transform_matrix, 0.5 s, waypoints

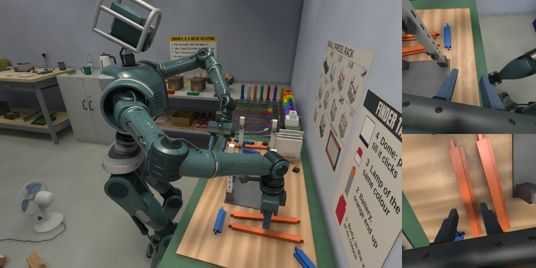R 475 -441 75, 0 0 -100, 35 94 0, 41. L 348 -169 170, -30 -54 -78, -80 59 -10, 41. Base. Camera 242 -948 645, 6 89 -45, 100 -8 -3
right matrix: -0.937 0.348 -0.002 0.475 0.348 0.937 -0.002 -0.441 0.001 -0.002 -1.000 0.075; gripper: 0.041
left matrix: -0.521 -0.797 -0.305 0.348 -0.592 0.595 -0.544 -0.169 0.615 -0.104 -0.782 0.170; gripper: 0.041
base: 0.000 0.000 0.000

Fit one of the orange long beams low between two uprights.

right matrix: -0.934 0.357 -0.004 0.474 0.357 0.934 -0.002 -0.440 0.003 -0.003 -1.000 0.022
left matrix: -0.520 -0.798 -0.305 0.349 -0.592 0.594 -0.544 -0.169 0.615 -0.103 -0.782 0.170
